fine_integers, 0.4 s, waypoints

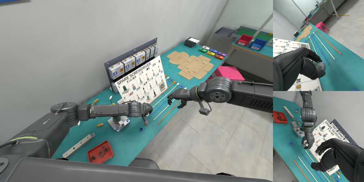R 402 -169 257, 0 0 -100, 50 87 0, 31, tips 13 18 105, 20 61 105, 5 61 105, -8 34 56, -18 33 50. L 419 -42 89, 1 0 -100, -74 67 0, 21, tips 13 -22 105, 20 -56 105, 6 -55 105, -8 -34 50, -18 -33 45. Base. Head 4 52. Camera 128 4 703, 61 5 -79, 8 -100 0
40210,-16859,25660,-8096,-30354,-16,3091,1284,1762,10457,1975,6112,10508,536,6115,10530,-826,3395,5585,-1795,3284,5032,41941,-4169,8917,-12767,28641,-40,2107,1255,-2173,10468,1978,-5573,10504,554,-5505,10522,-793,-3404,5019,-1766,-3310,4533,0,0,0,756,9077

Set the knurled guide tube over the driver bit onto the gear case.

40202,-16766,25605,-8101,-30368,10,3052,1296,1750,10458,1973,6117,10506,533,6142,10525,-827,3397,5588,-1776,3284,5043,41201,2055,18994,-11466,29246,-31,624,1384,-3487,10140,1891,-4980,10339,456,-4927,10240,-889,-3501,4795,-1766,-3410,4333,4,5,-1,766,9074
